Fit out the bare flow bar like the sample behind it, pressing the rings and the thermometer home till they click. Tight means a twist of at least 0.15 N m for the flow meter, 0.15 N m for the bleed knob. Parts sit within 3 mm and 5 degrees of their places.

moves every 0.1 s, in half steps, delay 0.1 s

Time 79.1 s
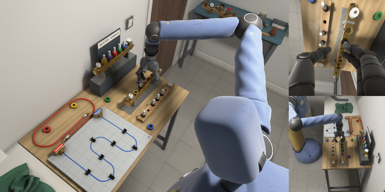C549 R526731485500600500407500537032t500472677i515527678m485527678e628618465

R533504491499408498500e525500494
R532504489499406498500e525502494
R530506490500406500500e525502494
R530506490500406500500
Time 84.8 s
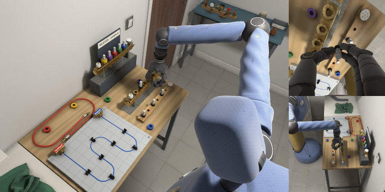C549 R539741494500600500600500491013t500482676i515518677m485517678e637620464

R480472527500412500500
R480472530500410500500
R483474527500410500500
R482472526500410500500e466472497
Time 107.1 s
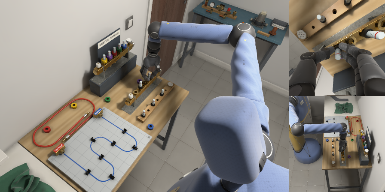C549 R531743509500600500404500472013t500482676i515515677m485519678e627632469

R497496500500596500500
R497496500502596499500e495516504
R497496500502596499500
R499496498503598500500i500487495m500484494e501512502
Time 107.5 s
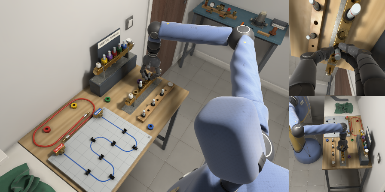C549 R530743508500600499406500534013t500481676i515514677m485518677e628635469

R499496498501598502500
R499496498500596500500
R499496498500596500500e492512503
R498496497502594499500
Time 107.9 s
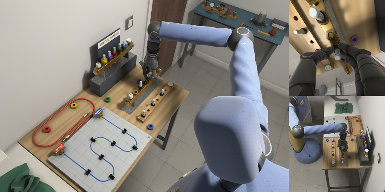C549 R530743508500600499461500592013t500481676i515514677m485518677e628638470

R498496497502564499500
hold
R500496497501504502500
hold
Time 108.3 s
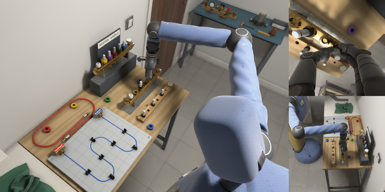C549 R529743508500600500507500600013t500481676i515514677m485518677e628639470

R500496497500500500500t500515494i500490496m500486495
R500496497500498500500t500506498i500496499m500494498e493492500
R500496497500496500500t500499500i500501500m500501500e494484499
R500496497500488500500t500498500i500502500m500502500e490484500
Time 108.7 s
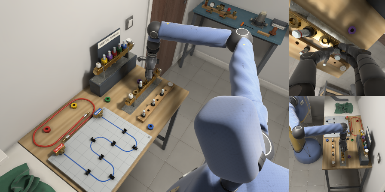C549 R529743508500600500507500600013t500481676i515514677m485518678e628639470

R500496497500478500500t500497500i500503500m500503500e489474498
R500496497500456500500t500497500i500504500m500504500e488464497
R502496499500432500500t500497500
R503496498500418500500i500503500m500501500e493482497
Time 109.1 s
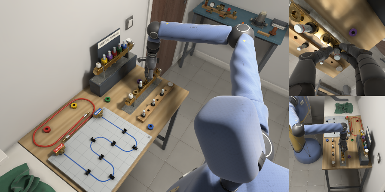C549 R529743508500600500488500599020t500477676i515517678m485522678e627632469

R503498498500410500500i500505500
R500494497500406500500m500501500
R500496497500404500500i500504500e494488499
R502496499500404500500
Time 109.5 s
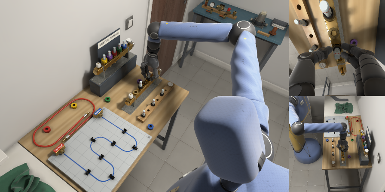C549 R530743508500600500429500570025t500475676i515522678m485523678e626628468

R500496500500408500500
R499496498500414500500t500499500
R499496498500412500500
R499496498500406500500
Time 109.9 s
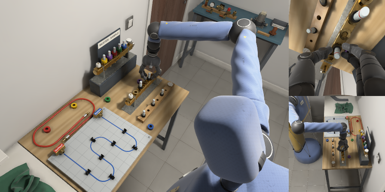C549 R530743509500600500400500509027t500475676i515524678m485524678e625626468

R502496499500404500500e492488499
R502496499500404500500
R499496498500426500500
R499498498500464500500
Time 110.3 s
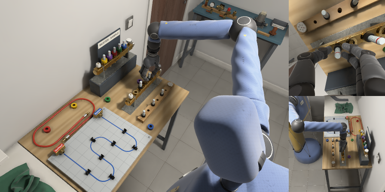C549 R530743509500600500419500441028t500474676i515524678m485524678e624623467

hold
hold
hold
Rt500505500i500495500m500495500
R499496496500502500500
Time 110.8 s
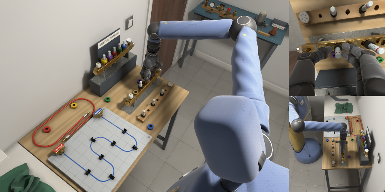C549 R530743510500600500430500429028t500474676i515524678m485524678e624622467

R499496496500504500500
R500496497500506500500t500504500i500495500m500495500
R500496497500510500500t500499500i500499500m500495500
R502496496500516500500t500499500i500501500m500495500
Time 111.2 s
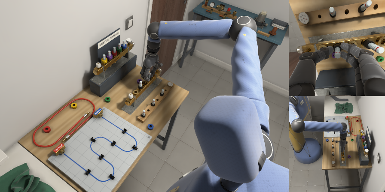C549 R530743509500600500428500431018t500479677i515520678m485519678e624623467

R502498496502534499500m500495500e498506501
R502498496502554499500t500507498i500494498m500496498
R502496496500566500500t500519493i500485495m500487494
R502498496500568500500t500529486i500476490m500478489e502516503
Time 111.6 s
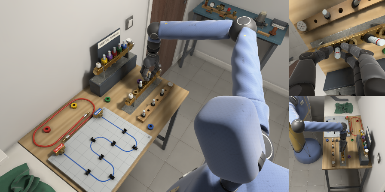C549 R530743509500600500413500451017t500478676i515520678m485516679e624624467

R502496496500566500500t500533482i500473488m500473487
R501496494500564500500
R501496494500552500500i500472488
R499496496502538499500m500475488e497506502
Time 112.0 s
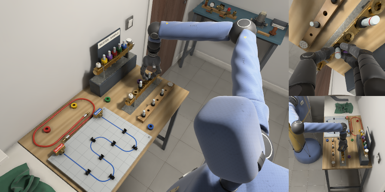C549 R530743509500600500400500499011t500482675i515518677m485514677e626627468

R498494494502532499500t500530484i500474488m500477489
R498494494500532500500t500527487i500477490m500479491
R499496496500532500500t500524488i500479491m500482492
R501496494500530500500t500527487i500476490m500479491
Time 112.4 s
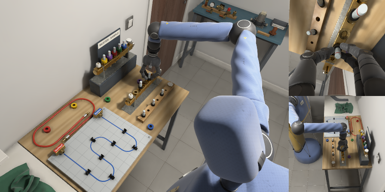C549 R530743509500600500404500527012t500482675i515518677m485514677e626628468

R500496493500530500500i500477490
R498496494500532500500t500524489i500479491m500481492e498504501
R498496494500532500500t500527486i500476490m500479490
R498496494502532499500t500530484i500474488m500476489
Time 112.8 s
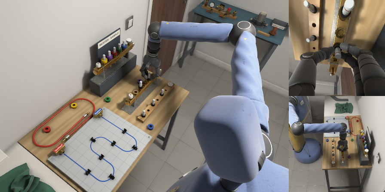C549 R530743509500600500413500549012t500482676i515518678m485514677e627629468

R498496494502532499500t500532483i500472488m500475488
R498496494500532500500
R498496494500532500500
R498496494501530502500
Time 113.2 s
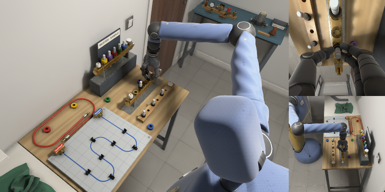C549 R530743509500600500425500566011t500482676i515518677m485514677e627630469

R498496494501522502500e498504501
R498496494500516500500
R498496494500512500500
R498496494500512500500
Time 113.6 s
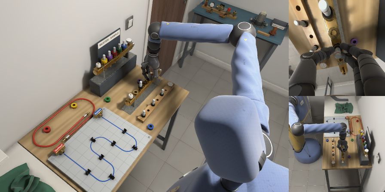C549 R530743508500600500440500580011t500482675i515518678m485514677e627630469

R498496494500512500500
R500496497500498500500
hold
hold
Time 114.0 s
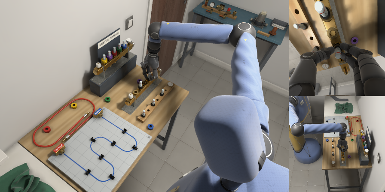C549 R531743508500600500443500582011t500482675i515518678m485514677e628631469

hold
hold
R499496496500506500500
R499496496500508500500i500472487m500476489
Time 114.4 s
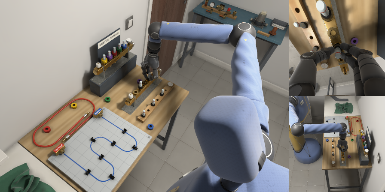C549 R531743508500600500442500582011t500482675i515518678m485513677e628631469

R499496496500506500500
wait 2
Rt500517493i500485494m500488495
R499494496t500499500i500499500m500499500
R499492496t500499500i500501500m500501500
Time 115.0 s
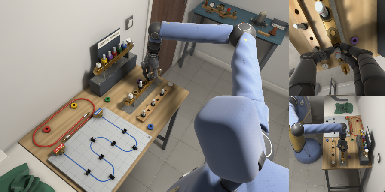C549 R531743508500600500444500583012t500481676i515518678m485514677e628631469

R499490496t500498500i500502500m500502500
R499480496t500497499i500503499m500503499e493482497
R500468497t500492500i500507499m500510499e491464494
R499456496t500494501m500511500e495466494
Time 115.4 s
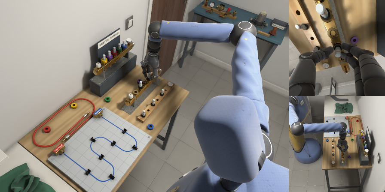C549 R530741508500600500445500583019t500478675i515522678m485518677e628629468

R500450493502498499500t500496501m500508501
R498448477500484500500t500498501i500501501
R494450457500466500500t500499500
R490468438500436500500t500499500e505480494
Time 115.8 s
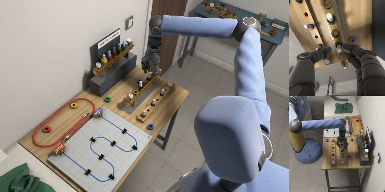C549 R530731505499600500438499579032t500472677i515527678m485527678e629623466

R489486424499410498500e501480494
R488496419499398498500e499484496
R488498419499396498500e500490497
R490498421499396498500e499492498
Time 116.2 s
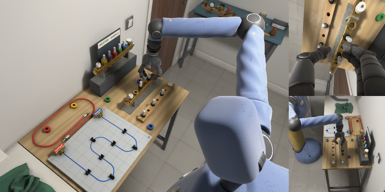C549 R528728489500600501403500522032t500472677i515527678m485527678e630618465

R488498419497396500500e496490498
R487502418497396500500e493488497
R488504419497398500500e489490498
R487506421499396498500e486492501
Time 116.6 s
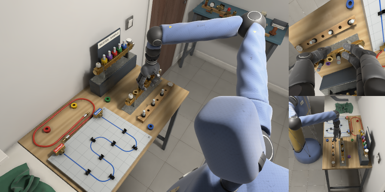C549 R525729472500600501416500446032t500472677i515527678m485527678e629614464

R488510422499396498500e485496503
R489520424497398500500e482496503
R490530428497398500500e476500505
R491542440498400501500e476512508
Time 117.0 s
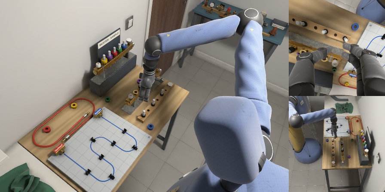C549 R523733456500600501478501402032t500472677i515527678m485527678e624612464

R493550453498408501500e477520509
R496550471498438501500e489534513
R500548483498468501500e495544514
R501540492
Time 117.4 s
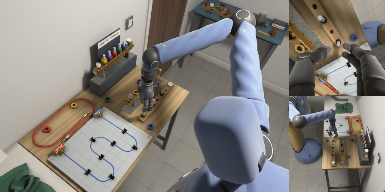C549 R522744448500600500534500406032t500472677i515527678m485527678e618615466

R499528496500498500500
R499512496
hold
hold
